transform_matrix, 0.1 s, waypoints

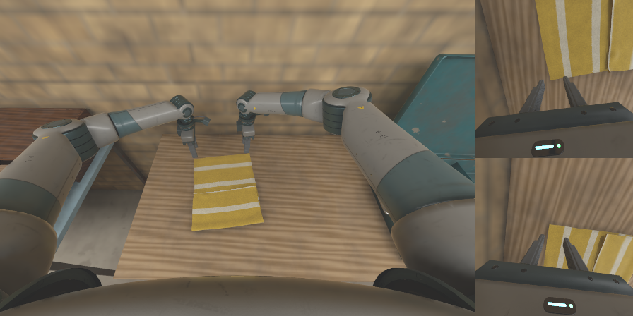R 702 -41 96, 0 -1 -100, -99 -12 0, 50. L 673 207 97, 0 0 -100, -99 -11 0, 49. Base. Head 0 54. Camera 132 1 786, 58 0 -81, 0 -100 0
right matrix: 0.115 -0.993 -0.002 0.702 -0.993 -0.115 -0.008 -0.041 0.008 0.003 -1.000 0.096; gripper: 0.050
left matrix: 0.114 -0.993 0.002 0.673 -0.993 -0.114 0.000 0.207 0.000 -0.002 -1.000 0.097; gripper: 0.049
base: 0.000 0.000 0.000
head: 0.000 0.941

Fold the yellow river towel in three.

right matrix: 0.115 -0.993 -0.009 0.702 -0.993 -0.115 -0.006 -0.041 0.005 0.010 -1.000 0.066
left matrix: 0.114 -0.993 -0.005 0.672 -0.993 -0.114 -0.001 0.207 0.000 0.005 -1.000 0.067
head: 0.000 0.937
